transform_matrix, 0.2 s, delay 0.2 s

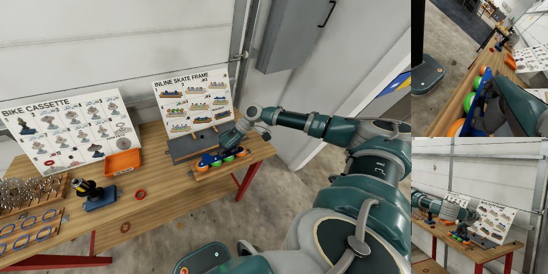R 427 -273 48, 1 -1 -100, -2 100 -1, 14, tips 17 27 107, 17 68 108, 7 43 74, -10 40 66, -22 39 59. Base. Head -23 48. Camera 125 -36 576, 62 -26 -74, -39 -92 0
matrix: -1.000 -0.020 0.009 0.427 -0.020 1.000 -0.006 -0.273 -0.009 -0.006 -1.000 0.048; gripper: 0.014; thumb: 0.017 0.027 0.107; index: 0.017 0.068 0.108; middle: 0.007 0.043 0.074; ring: -0.010 0.040 0.066; little: -0.022 0.039 0.059
base: 0.000 0.000 0.000
head: -0.396 0.835

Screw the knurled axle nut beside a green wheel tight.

matrix: -0.599 -0.801 0.002 0.425 -0.801 0.599 -0.001 -0.272 -0.001 -0.002 -1.000 0.047; thumb: 0.017 0.026 0.107; little: -0.021 0.039 0.059
head: -0.394 0.835
